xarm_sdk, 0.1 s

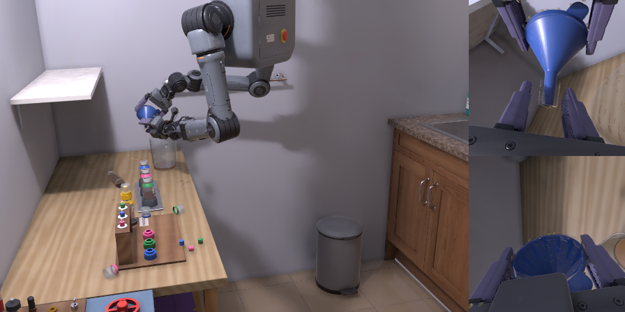R 575 -16 243, 66 34 -68, -38 -63 -68, 88. L 520 46 213, 98 -17 -7, -15 -55 -82, 41. Base. Camera -899 1491 717, 53 -79 -31, -84 -55 -3
right.set_servo_cartesian([574.6, -16.2, 242.6, -134.9, -16.8, -46.9])
right.set_gripper_position(796)
left.set_servo_cartesian([519.6, 46.5, 212.8, -94.5, -34.8, -97.0])
left.set_gripper_position(372)
base.move(0.0, 0.0, 0.0)

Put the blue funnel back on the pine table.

right.set_servo_cartesian([574.7, -16.8, 242.9, -134.8, -16.9, -46.8])
right.set_gripper_position(780)
left.set_servo_cartesian([527.1, 45.7, 212.0, -94.7, -34.8, -96.9])
